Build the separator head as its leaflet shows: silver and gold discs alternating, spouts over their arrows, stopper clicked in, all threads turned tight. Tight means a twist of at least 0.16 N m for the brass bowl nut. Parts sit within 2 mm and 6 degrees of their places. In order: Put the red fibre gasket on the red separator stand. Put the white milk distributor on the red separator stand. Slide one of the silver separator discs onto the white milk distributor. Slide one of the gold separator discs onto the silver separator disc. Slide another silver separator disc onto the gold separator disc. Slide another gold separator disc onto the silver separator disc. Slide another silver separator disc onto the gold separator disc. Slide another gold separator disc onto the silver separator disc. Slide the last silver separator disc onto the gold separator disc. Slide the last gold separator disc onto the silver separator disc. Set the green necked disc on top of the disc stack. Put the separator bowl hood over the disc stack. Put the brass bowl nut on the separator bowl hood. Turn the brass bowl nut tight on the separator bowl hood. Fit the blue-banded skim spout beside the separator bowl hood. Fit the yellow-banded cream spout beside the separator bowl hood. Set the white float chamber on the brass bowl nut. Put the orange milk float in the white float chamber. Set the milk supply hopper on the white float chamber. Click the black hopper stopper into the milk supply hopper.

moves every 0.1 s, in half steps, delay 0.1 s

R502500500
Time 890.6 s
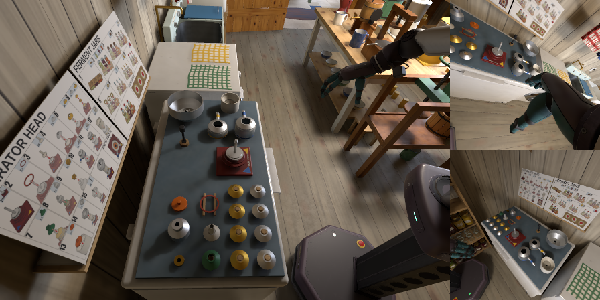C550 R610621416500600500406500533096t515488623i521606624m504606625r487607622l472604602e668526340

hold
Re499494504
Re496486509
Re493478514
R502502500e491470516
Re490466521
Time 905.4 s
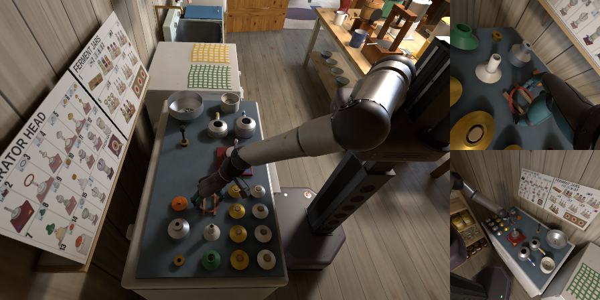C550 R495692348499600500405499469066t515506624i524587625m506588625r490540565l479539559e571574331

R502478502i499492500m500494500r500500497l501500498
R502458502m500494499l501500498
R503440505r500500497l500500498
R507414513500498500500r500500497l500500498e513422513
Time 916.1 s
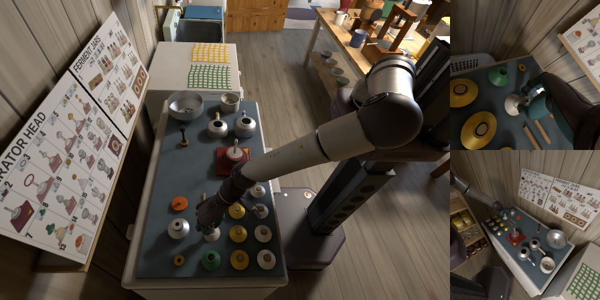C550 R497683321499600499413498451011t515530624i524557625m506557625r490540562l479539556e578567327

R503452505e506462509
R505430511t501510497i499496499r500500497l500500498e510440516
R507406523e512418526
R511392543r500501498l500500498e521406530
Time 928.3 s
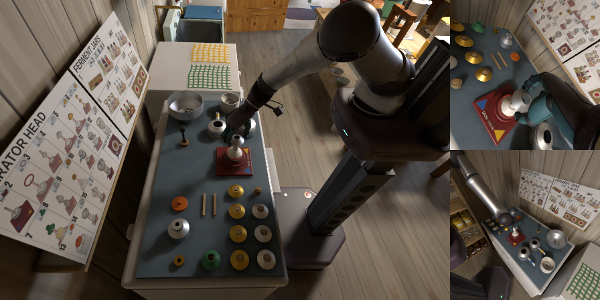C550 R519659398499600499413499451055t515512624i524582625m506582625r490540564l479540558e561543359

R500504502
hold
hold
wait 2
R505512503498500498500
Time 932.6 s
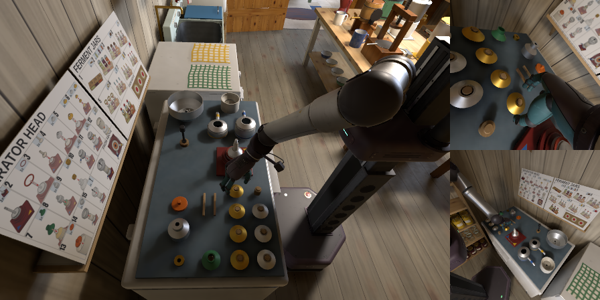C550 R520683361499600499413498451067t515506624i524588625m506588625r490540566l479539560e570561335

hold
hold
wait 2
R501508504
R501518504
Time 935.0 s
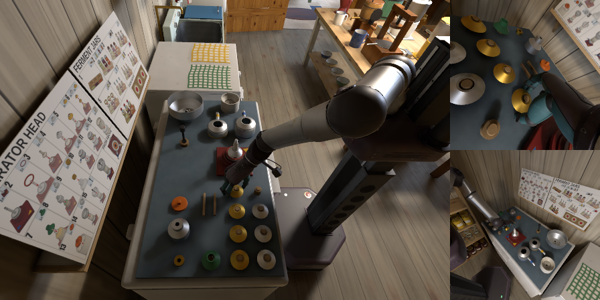C550 R520691361498600499413498451055t515512624i524582625m506582625r490540565l479539559e568569334

hold
hold
R502488502
R502476502e511482495
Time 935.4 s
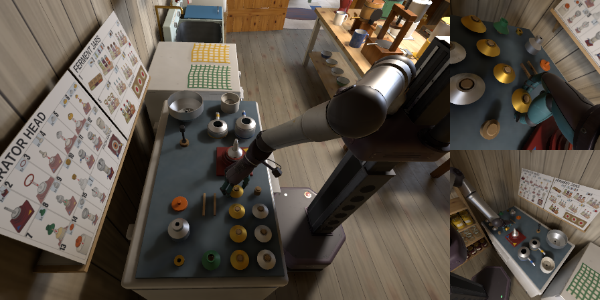C550 R520691361499600499413498451055t515512624i524582625m506582625r490541564l479540558e568569334

R502456502
R502438502
R502412508
R502390516502500500500e532392524
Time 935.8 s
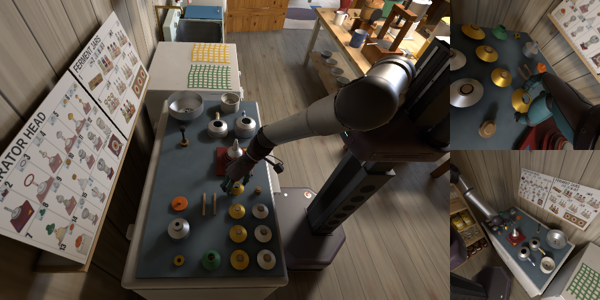C550 R520684361498600499413498451055t515512624i524582625m506582625r490541564l479540558e570564334

R501374533e533384538
R501374549e529386549
R501390578e511406561
R500412602e492432567
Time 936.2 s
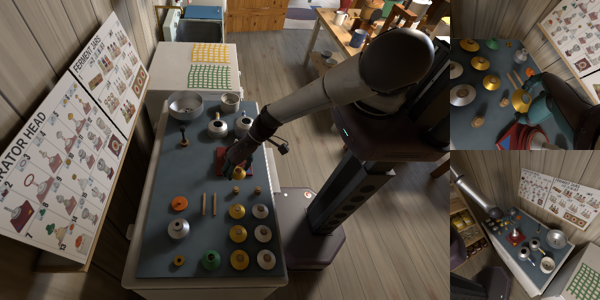C550 R520664366498600500413498451055t515512624i524582625m506582625r490541564l479540558e575546340

R499442625e466464569
R499468633t501502500e446492569
R501494625e434516564
R501514606e434530555
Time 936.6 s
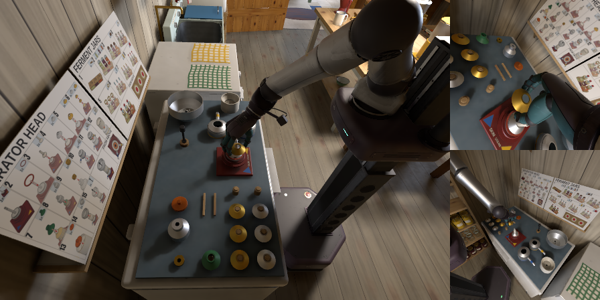C550 R519655386498600500413498451055t515512624i524582625m506582625r490541564l479540558e571537351

R502528573t500502500e445538539
R502534545
R502526520
hold
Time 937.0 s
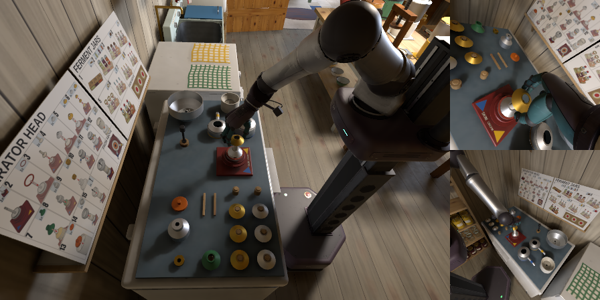C550 R519659398499600500413499451055t515512624i524582625m506582625r490541564l479540558e561543358

hold
hold
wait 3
R501512504
R501526506498500500500
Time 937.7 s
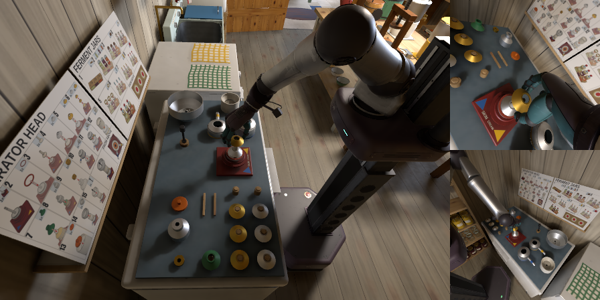C550 R519660398499600500413499451055t515512624i524582625m506582625r490541564l479540558e560545359

R503544505
R503554505
R503558503
R503556503e472554502
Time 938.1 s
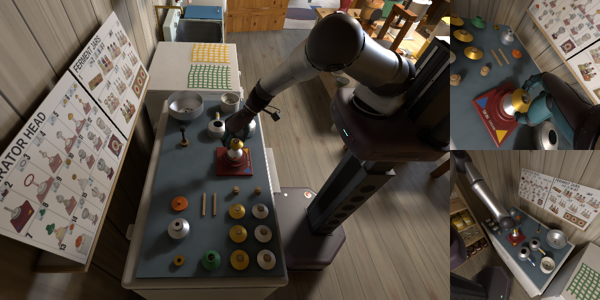C550 R519666398499600499413498451054t515512624i524582625m506582625r490541564l479540558e556550360

R502546502e479546498
R502534502
hold
hold
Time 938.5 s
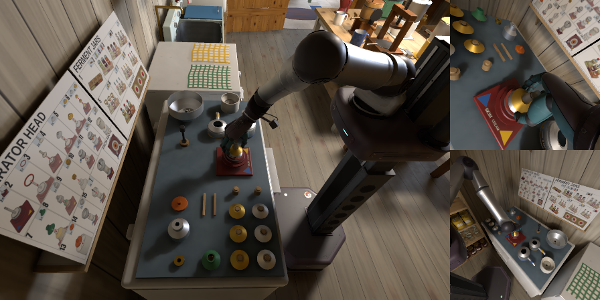C550 R519675399499600499413498451054t515512624i524582625m506582625r490541564l479540558e552557360

hold
R502500502
hold
hold
hold
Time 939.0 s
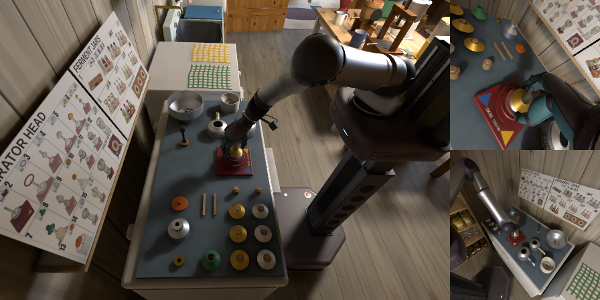C550 R519676399499600499413498451054t515512624i524582625m506582625r490541564l479540558e552558361

Rt499501500
R502496502
R500494502t500499500i500501500m500501500
R500492502t501497500i500504500m500504500
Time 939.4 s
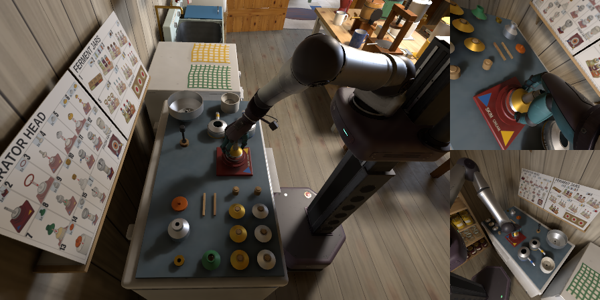C550 R519676399499600499413498451055t515512624i524582625m506582625r490541564l479540558e552558360

R500480502t501494500i500506500m500506500
R502464502t500495500r500500501l500500501
R502438502i500502500
R504418501e538432494
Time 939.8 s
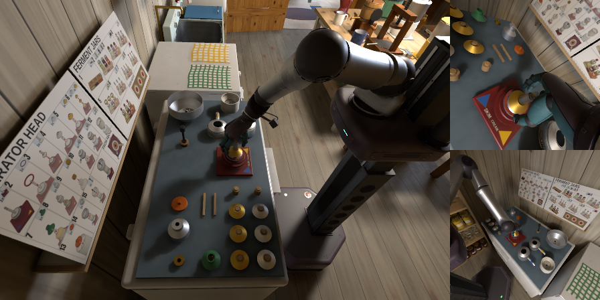C550 R519672399498600499413498451066t515507624i524588625m506587625r490541565l479540558e553555360

R505408495r500500501l500499501e549424491
R509412486e555428488
R518434461
R527456437
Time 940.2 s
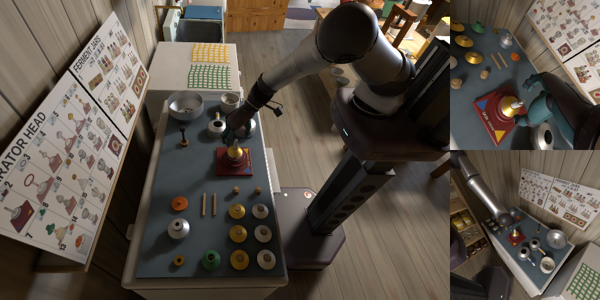C550 R520658397498600499413498451066t515506624i524588625m506587625r490541566l479539560e560544359

R537478408
R546492392e581468439
R551502380e585476432
R552510376e587484432
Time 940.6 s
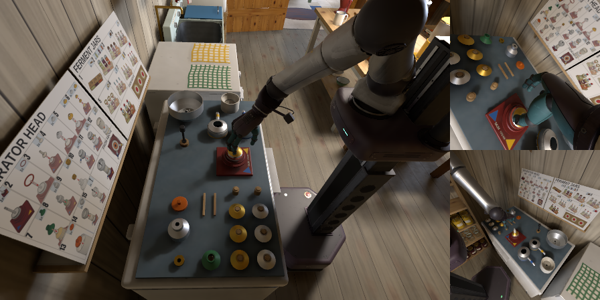C550 R525654382498600499413498451066t515506624i524588625m506587625r490541566l479539560e572535352

R553518378e584494434
R551526380500500500500e580506435
R550540384e573522431
R549556389e566542426
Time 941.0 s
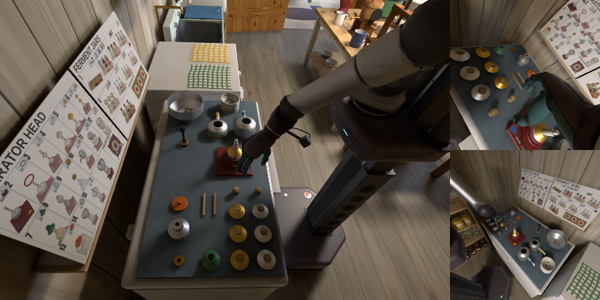C550 R533657361498600499413498451066t515506624i524588625m506587625r490541566l479539560e586534341

R543576400e552568421
R537590416e540588421
R528598441
R518596463500500500500
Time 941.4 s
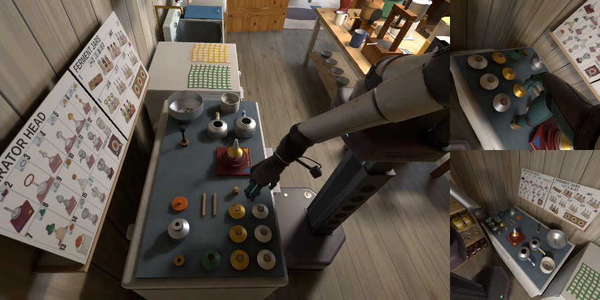C550 R540670345499600499413498451066t515506624i524588625m506588625r490541566l479539560e595543328

R510580481
R505560493
R504534499
hold
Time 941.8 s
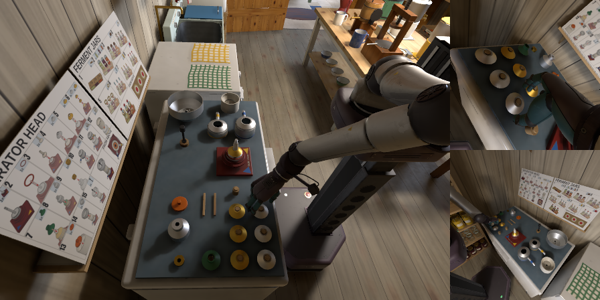C550 R541683341499600499413499451066t515506624i524588625m506588625r490541566l479539560e595558321

hold
hold
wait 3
R500510502
R500520500
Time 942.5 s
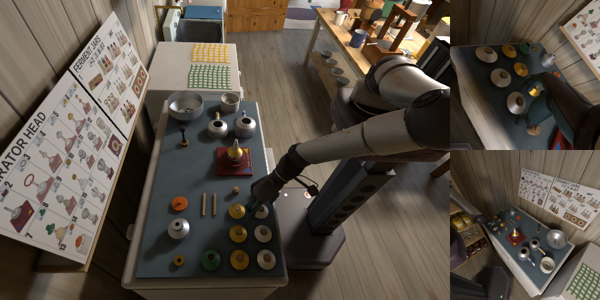C550 R541684341499600499413499451066t515506624i524588625m506588625r490541566l479539560e594560320

R502530500e501536487
R502532500
R502528502
R502522502
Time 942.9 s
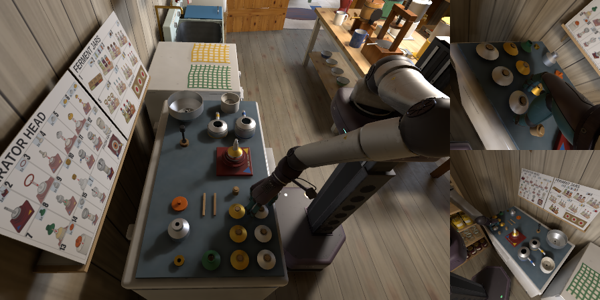C550 R541688341499600499413499451066t515506624i524588625m506588625r490541566l479539560e594564319

hold
hold
R501500504
hold
